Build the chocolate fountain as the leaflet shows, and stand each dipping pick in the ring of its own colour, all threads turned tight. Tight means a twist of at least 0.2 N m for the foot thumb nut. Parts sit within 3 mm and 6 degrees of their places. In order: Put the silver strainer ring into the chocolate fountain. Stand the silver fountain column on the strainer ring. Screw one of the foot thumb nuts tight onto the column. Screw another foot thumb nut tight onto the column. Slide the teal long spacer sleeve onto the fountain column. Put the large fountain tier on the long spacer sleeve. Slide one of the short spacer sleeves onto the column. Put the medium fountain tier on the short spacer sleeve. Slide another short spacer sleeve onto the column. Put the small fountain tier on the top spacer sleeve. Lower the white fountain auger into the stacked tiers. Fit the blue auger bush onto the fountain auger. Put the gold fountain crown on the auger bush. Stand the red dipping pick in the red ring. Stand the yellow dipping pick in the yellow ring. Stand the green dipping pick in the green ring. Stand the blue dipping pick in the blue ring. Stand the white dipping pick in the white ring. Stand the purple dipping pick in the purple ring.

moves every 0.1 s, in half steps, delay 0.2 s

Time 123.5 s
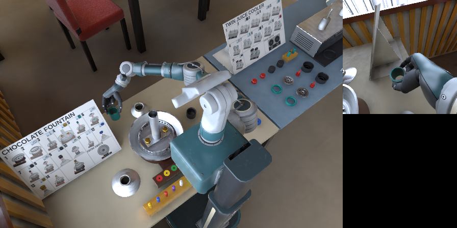C559 R427776421507571430400501490029t515515624i515575625m506545563r490543556l478542551e526733439

R501394498e500446513
R499394498e495444509
R499394498e498446506
R501394498e497448503
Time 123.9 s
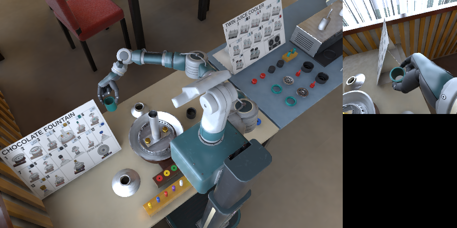C559 R427754421507571430400500490029t515515624i515575625m506545563r490543556l478542550e528722443

R501404496e494456500
R501416496e492460498
R499438496e490468497
R499456498e493476496
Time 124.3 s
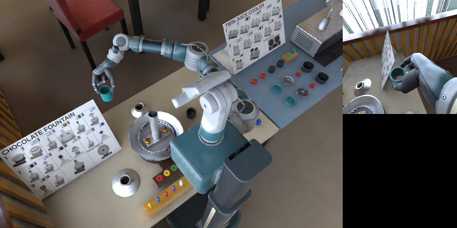C559 R427733421507571430400500490029t515515624i515575625m506545563r490543556l478542550e528711445

R499480498
hold
hold
hold
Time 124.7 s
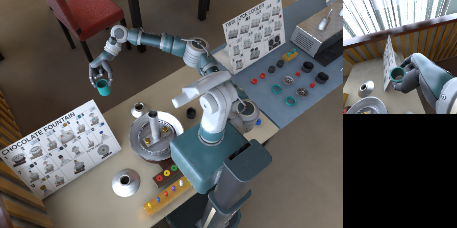C559 R427724421507571430400500490029t515515624i515575625m506545563r490543556l478542550e527705444

hold
hold
R499500496
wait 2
Rt500517497i503482496
hold
B497499500
B487495500
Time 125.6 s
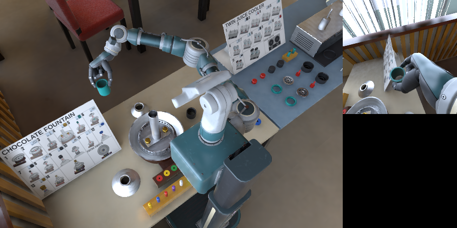C559 R427724421507571430401500490029t515515624i515575625m506545563r490543556l478542550e526706444

B472490500
B457485500
B447482499
Rt502518497 B442480499
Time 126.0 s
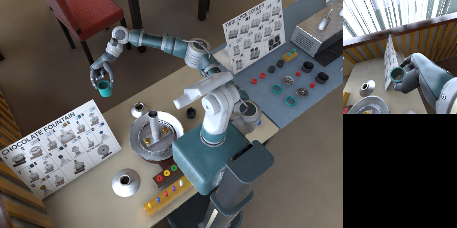C559 R430724418508571430401501490029t514515624i516574625m506545563r490543556l478542550e531706441

B442480500
B446481500
Rt503518497 B454484500
B466488500
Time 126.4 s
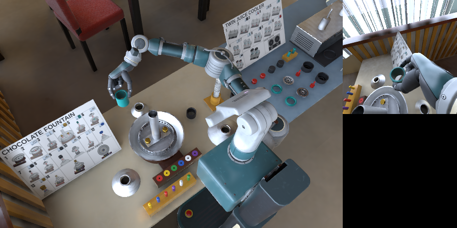C559 R451723404507571430400500490029t514515624i516574625m506545563r490543556l478542550e551706428

B480494500
hold
R496502499
hold
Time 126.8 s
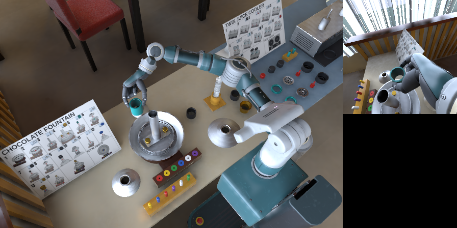C559 R465724395507571430400500490029t515515624i516574625m506545563r490543556l478542550e564706418

hold
hold
hold
hold
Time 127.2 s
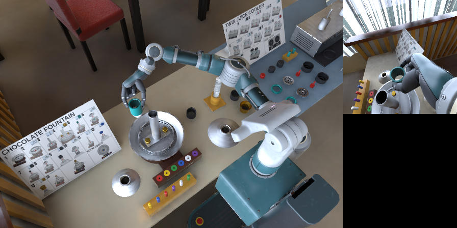C559 R463724395507571430400501490029t515515624i516574625m506545563r490543556l478542550e564706418

hold
R508484494
R517464491500502500500
R529438488500506500500
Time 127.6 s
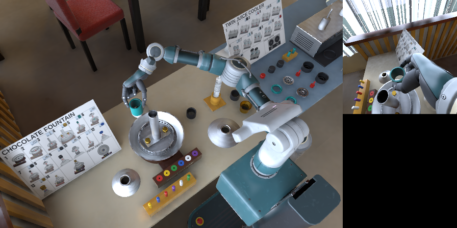C559 R464724395507571430400501490029t515515624i516574625m506545563r490543556l478542550e564705419

R538420484500510500500
R548404481500512500500e554448516
R550398480500514500500t503518497i501483496e557442513
R552404480500514500500e551446509
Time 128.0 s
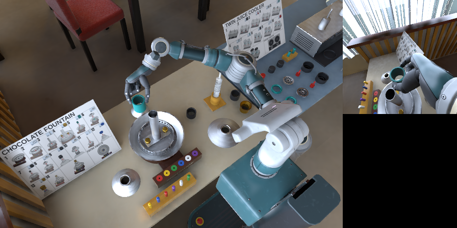C559 R469713393505571430400501494029t515515624i516574625m506545563r490543556l478542550e570701421

R548418481500514500500e548458506
R541454483500510500500e542478506
R531494487500508500500e539496508
R514542494498508499500
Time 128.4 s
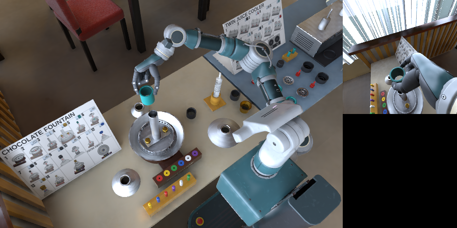C559 R479694390497571430400500504029t517515624i515574625m506545563r490543556l478542550e582690423

R503574497498510499500t500518498
R496594499500510500500
R496594499500510500500e522540509
R497574497
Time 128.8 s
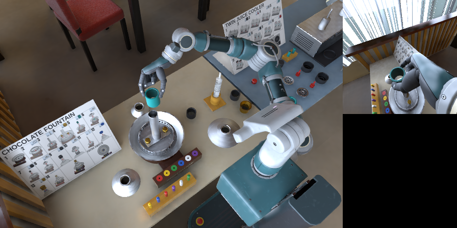C559 R483699388493571430401500511029t517515624i515574625m506545563r490543556l478542550e589692425

R499552498500504500500
R499526498
hold
hold
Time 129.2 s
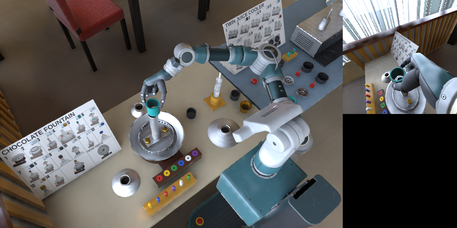C559 R482715389489571430401500515030t516515625i515574625m506545563r490543556l478542550e592699426

hold
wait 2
R498498499
hold
hold
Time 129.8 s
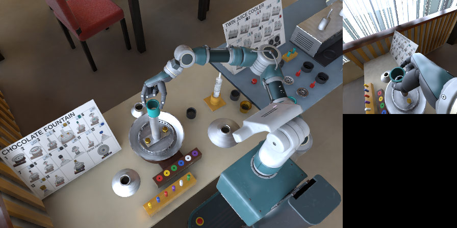C559 R482716389489571430401500516030t516515625i515574625m506545563r490543556l478542550e592700426

hold
R496504493502500501500t500518497
R492510491
R492516491
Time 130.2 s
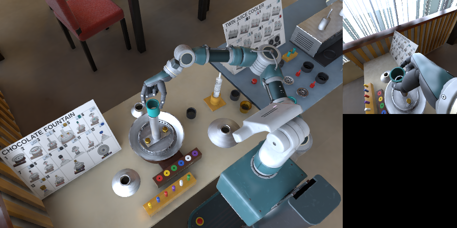C559 R482716389489571430401500516030t516515625i515574625m506545563r490543556l478542550e592700426

R495518496
R499518498
R501516496
R501510496
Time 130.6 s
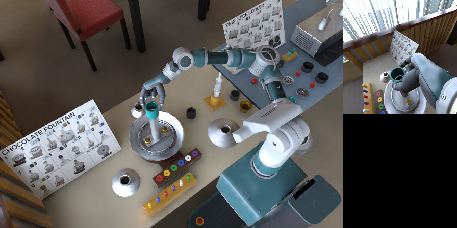C559 R481720389489571431401500516030t515515625i515574625m506545563r490543556l478542550e591701426

hold
hold
hold
R499514498
R498532499
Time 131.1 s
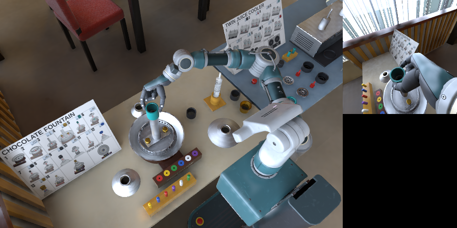C559 R481721388489571431401500516030t515515625i515574625m506545563r490543556l478542550e591702426

R499554498e504524501
R501566498e504526501
R501572498
R501574498
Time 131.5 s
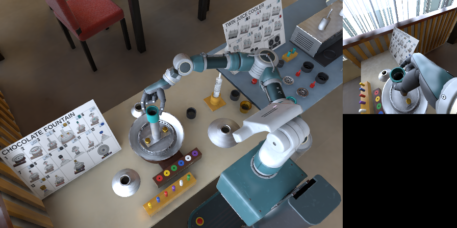C559 R481731389489571431401500516030t515515625i515574625m506545563r490543556l478542550e592706427

R501574498
R501574496
R501574498
R501574498e499536496
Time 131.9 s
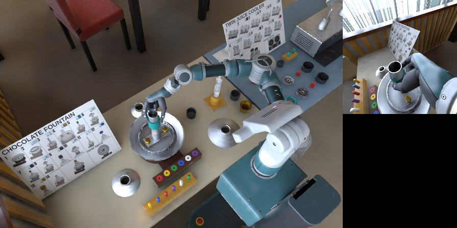C559 R481746389489571431401500516029t515515625i515574625m506545563r490543556l478542550e592715426

R501574498
R501570496
R501564496
R501554498
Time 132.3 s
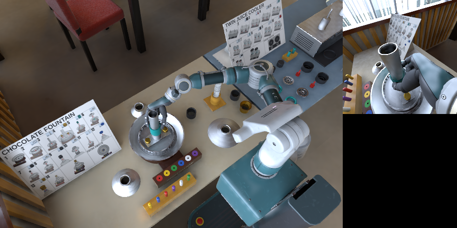C559 R481760389489571431401500516029t515515625i515574625m506545563r490543556l478542550e592720426

R501540498
R501524498
R501510498
hold
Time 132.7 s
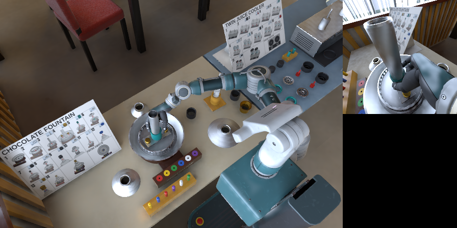C559 R481770389489571431401500516029t515515625i515575625m506545563r490543556l478542550e592727424

hold
Rt500509499i501491499
Rt499500500i500499500
Rt500499500i500501500
Rt500498500i500501500
Rt500498500i500502500
Rt500497500i500502500
R499500496t500493500i500510500m500499504r500498504l500498503
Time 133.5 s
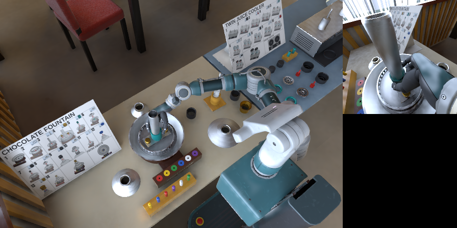C559 R481771389489571431401500516033t516513625i515577625m506545563r490543556l478542550e592728424

Rt500494500i500509500m500498507r500499503l500499503
Ri500506500m500499509r500498507l501498506
Rr500499504l501499503
R501494504t499500500m500501504r500500504
R503486518r500500502l500500502
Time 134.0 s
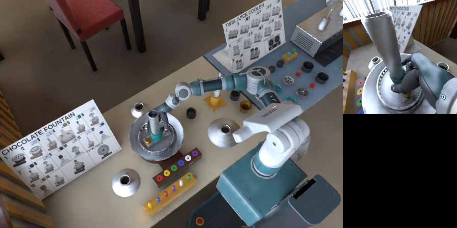C559 R481771389489571431401500516043t515507625i515586625m507543571r490541561l478540555e592728424

R504476535t500501500m500500502r500500502l500500503
R508466549r500500502l500500502e509484505
R510458557t500498500i500502500r500500502l500500502
R514454563t500498500r500499501l501500501
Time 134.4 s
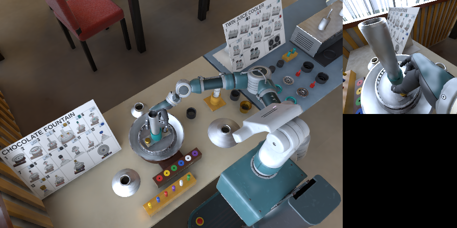C559 R481769393489571431401500516043t515507625i515586625m506544573r490541564l478540557e593728424

R527454550r500499501
R542458527
R561466498
R580474472e581480502
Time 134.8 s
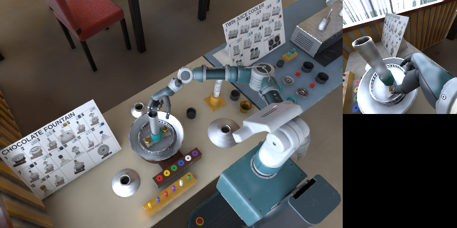C559 R485760405489571431401500516045t515505625i515588625m506543574r490540566l479539559e596724425

R594484458e595484496
R600492453e600488489
R599500455e598494482
R600504459e600496474
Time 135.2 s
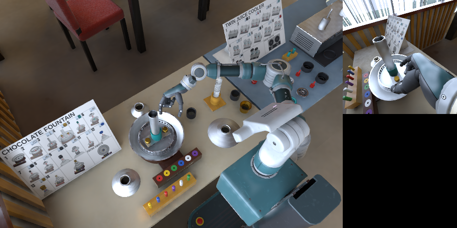C559 R503754400488572431401500516045t515505625i515588625m506543574r490540566l479540559e617719425

R602510466498498499500e600494468
R606514474
R605520484
R604524494
